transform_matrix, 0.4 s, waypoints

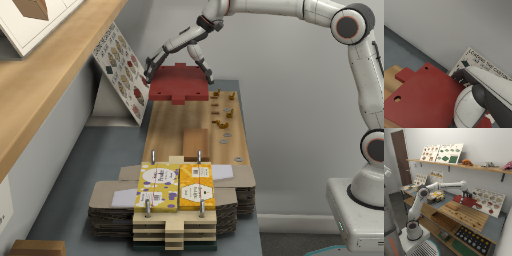R 661 -268 162, 1 4 -100, 100 -1 1, 136, tips 20 -33 165, 30 168 165, 6 168 167, -17 168 161, -39 153 142. Base. Camera 622 1372 759, 0 -91 -42, -100 0 1
matrix: 0.010 1.000 0.007 0.661 0.999 -0.010 0.042 -0.268 0.043 0.007 -0.999 0.162; gripper: 0.136; thumb: 0.020 -0.033 0.165; index: 0.030 0.168 0.165; middle: 0.006 0.168 0.167; ring: -0.017 0.168 0.161; little: -0.039 0.153 0.142
base: 0.000 0.000 0.000

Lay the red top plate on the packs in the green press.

matrix: 0.004 1.000 -0.004 0.661 0.999 -0.004 0.047 -0.164 0.047 -0.005 -0.999 0.164; thumb: 0.020 -0.023 0.168; index: 0.030 0.154 0.170; middle: 0.007 0.158 0.170; ring: -0.018 0.162 0.163; little: -0.040 0.156 0.140
